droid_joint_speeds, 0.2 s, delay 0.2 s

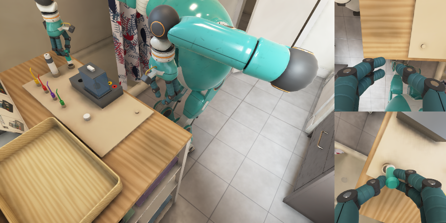R joints 112 81 -73 102 103 -93 5, 509 -280 944, 0 0 -100, 73 68 0, 10, tips 0 -13 144, 12 13 146, -12 14 146. L joints 127 95 -74 127 -62 97 -15, 374 262 1016, -1 0 -100, 22 -98 0, 17, tips 0 18 146, 12 -16 147, -12 -16 146. Torso joints 386. Base. Camera 646 604 1451, -43 -49 -76, -78 62 4

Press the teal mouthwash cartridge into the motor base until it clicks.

[0.08, -0.61, 0.05, -0.17, -0.03, -0.04, 0.45, 1.00, 0.000, 0.000, 0.000, 0.000, -0.005, 0.000, 0.000, 0.000, 0.000, -0.06, -0.01, -0.04, 0.02, -0.04, -0.06, -0.01, 0.86, 0.000, 0.000, 0.000, 0.000, 0.000, 0.000, 0.000, 0.000, 0.000, 0.019, 0.000, 0.000, 0.00]
